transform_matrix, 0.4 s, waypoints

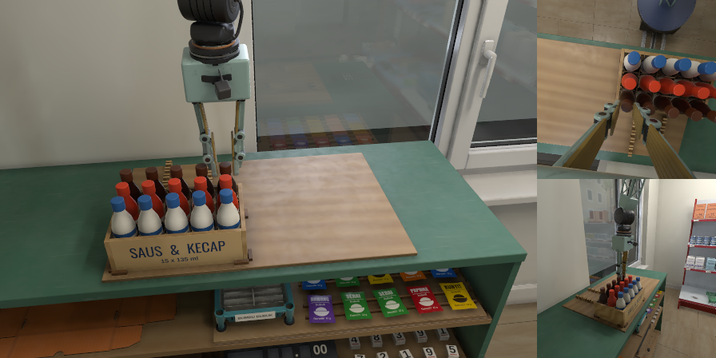R 735 -237 161, 7 0 -100, 0 100 0, 32. Base. Camera -77 -256 647, 83 -7 -55, -10 -99 -2
matrix: -0.998 0.005 0.065 0.735 0.005 1.000 0.000 -0.237 -0.065 0.000 -0.998 0.161; gripper: 0.032
base: 0.000 0.000 0.000

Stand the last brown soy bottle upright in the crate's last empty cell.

matrix: -0.998 0.005 0.064 0.735 0.005 1.000 0.000 -0.236 -0.064 0.000 -0.998 0.209
